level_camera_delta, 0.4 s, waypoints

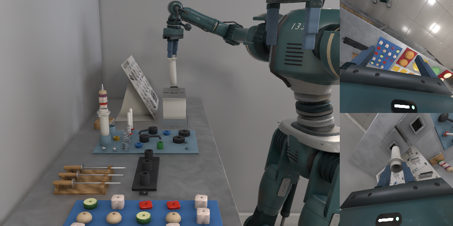R 10 168 1600, -7 100 4, -51 0 -86, 31. L 234 47 684, 0 100 0, 28 0 -96, 110. Base. Camera 1341, 0 27 96, 100 0 0

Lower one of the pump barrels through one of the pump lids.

R494514516492499492495 L500500500 B500500500
